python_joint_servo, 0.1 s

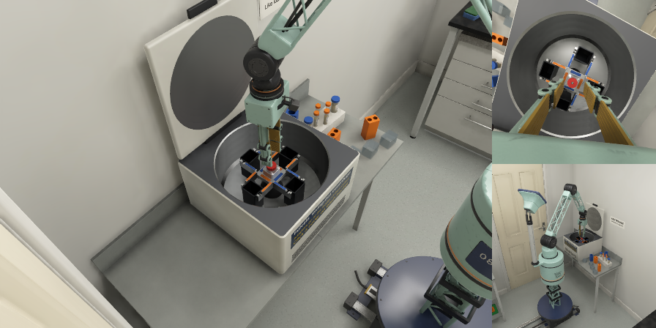R joints 70 38 110 1 34 4, 280 -661 287, 0 4 -100, 96 27 1, 54. Torso joints 237. Base. Camera 875 -159 1167, -45 -46 -77, -66 74 -6
arm.servo_j([1.215, 0.661, 1.926, 0.022, 0.595, 0.061])
arm.gripper.move(0.054)
torso.move(0.237)
base.move(0.000, 0.000, 0.000)

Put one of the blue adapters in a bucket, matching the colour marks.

arm.servo_j([1.275, 0.623, 1.971, -0.015, 0.590, -0.124])
